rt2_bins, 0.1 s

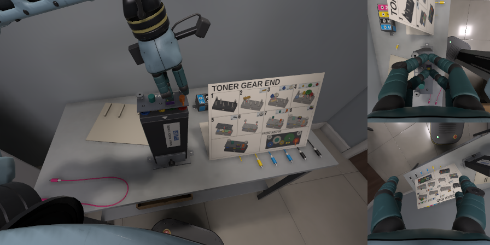R 362 -250 496, 0 0 -100, 0 100 0, 112, tips 19 -66 131, 19 66 131, -19 66 131, -19 -66 131. L 386 103 357, 11 -23 -97, -91 -42 0, 0, tips 18 5 131, 19 -8 131, -19 -5 130, -19 8 131. Base. Camera 125 18 596, 59 15 -79, 25 -97 0

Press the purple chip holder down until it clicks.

0 128 128 128 128 128 128 0 128 128 128 128 128 128 128 128 128 128 128 128 128 128 128 128 128 128 255 128 128 128 128 128 128 128 128 128 128 128 128 128 128 128
